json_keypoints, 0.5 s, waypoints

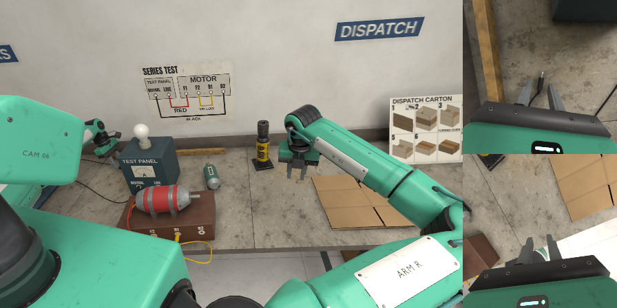R 595 -294 220, 17 1 -99, 3 -100 0, 28. L 729 551 30, 1 -26 -97, -100 -5 0, 33. Base. Camera -12 -292 720, 78 26 -57, 28 -96 -6
{"right": {"points": [574.9, -295.3, 338.2, 594.6, -270.2, 220.0, 595.8, -318.7, 219.9]}, "left": {"points": [727.7, 582.1, 145.4, 702.6, 549.6, 29.6, 755.8, 552.1, 29.6]}, "base": [0.0, 0.0, 0.000]}

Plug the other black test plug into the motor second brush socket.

{"right": {"points": [574.9, -295.5, 338.3, 594.5, -270.4, 220.0, 595.7, -318.9, 219.9]}, "left": {"points": [727.4, 581.6, 128.3, 701.9, 549.3, 12.5, 755.1, 551.4, 12.4]}}
